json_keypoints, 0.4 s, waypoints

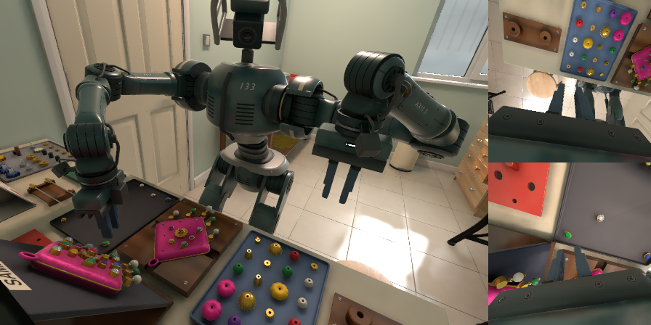R 539 -22 61, 0 -1 -100, -85 -53 0, 20. L 333 385 210, -1 -1 -100, 7 -100 1, 20. Base. Camera 740 411 451, -78 -43 -46, -51 86 7
{"right": {"points": [538.5, -21.3, 180.7, 555.4, -11.4, 60.6, 521.8, -32.5, 60.7]}, "left": {"points": [333.9, 386.1, 330.3, 334.6, 364.8, 210.5, 331.9, 404.7, 210.1]}, "base": [0.0, 0.0, 0.000]}

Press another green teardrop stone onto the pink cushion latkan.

{"right": {"points": [549.1, -42.0, 161.1, 561.5, -26.5, 41.1, 537.5, -58.1, 41.1]}, "left": {"points": [333.9, 385.9, 330.3, 334.6, 364.7, 210.5, 331.9, 404.6, 210.1]}, "base": [0.1, 0.1, 0.000]}
